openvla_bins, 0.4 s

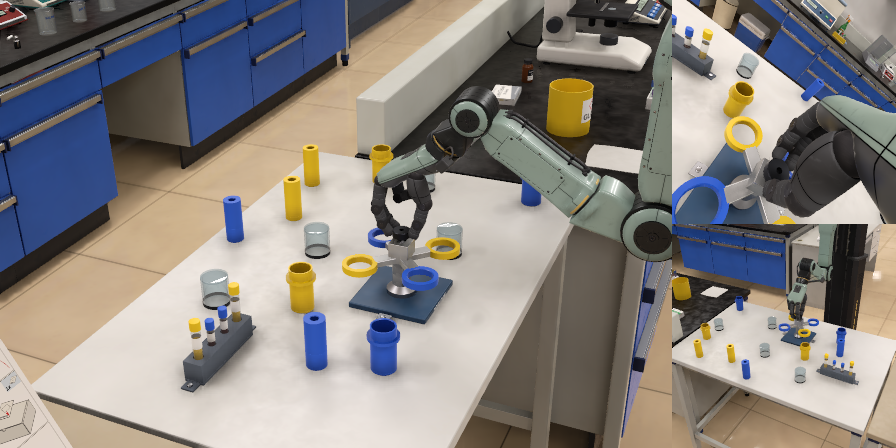R 118 5 1673, 4 89 46, -88 -19 44, 25, tips 23 31 149, 31 77 150, 8 74 149, -13 52 67. Base. Camera 1755, -3 -89 -46

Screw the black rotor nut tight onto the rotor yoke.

123 130 126 128 126 127 63 128 122 129 129 132 129 128 131 128 128 128 128 128 128 128
